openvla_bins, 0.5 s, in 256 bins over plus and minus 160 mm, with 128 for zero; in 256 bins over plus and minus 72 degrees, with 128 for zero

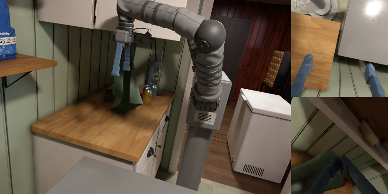R -94 -356 1253, -78 1 63, 23 -93 30, 4. L -101 -110 859, -14 94 32, -23 28 -93, 124. Camera 579, 14 -94 -32

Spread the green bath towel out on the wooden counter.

127 125 137 130 129 131 14 128 128 128 128 128 128 255
